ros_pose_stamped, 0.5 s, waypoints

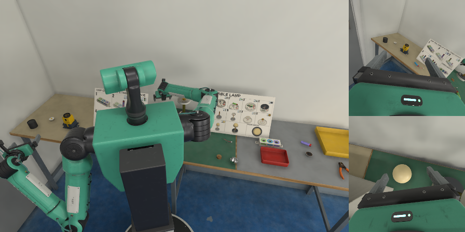R 818 -192 968, 58 0 -82, 0 -100 0, 110. L 293 562 1175, 98 5 -21, 9 -98 19, 110. Base. Camera -617 -19 1945, 77 -14 -62, -19 -98 -2
right_pose: {position: {x: 0.8181, y: -0.1923, z: 0.9683}, orientation: {x: -0.953, y: -0.002, z: -0.303, w: 0.000}}
right_gripper: {position: 0.1096}
left_pose: {position: {x: 0.2931, y: 0.5623, z: 1.1749}, orientation: {x: 0.773, y: 0.095, z: 0.626, w: 0.043}}
left_gripper: {position: 0.1100}
base: {forward: 0.0000, left: 0.0000, turn_left: 0.000}

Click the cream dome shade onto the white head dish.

right_pose: {position: {x: 0.8138, y: -0.1603, z: 0.9081}, orientation: {x: -0.934, y: -0.068, z: -0.350, w: 0.026}}
right_gripper: {position: 0.1100}
left_pose: {position: {x: 0.2933, y: 0.5623, z: 1.1748}, orientation: {x: 0.772, y: 0.095, z: 0.627, w: 0.043}}
base: {forward: -0.0001, left: 0.0000, turn_left: 0.000}
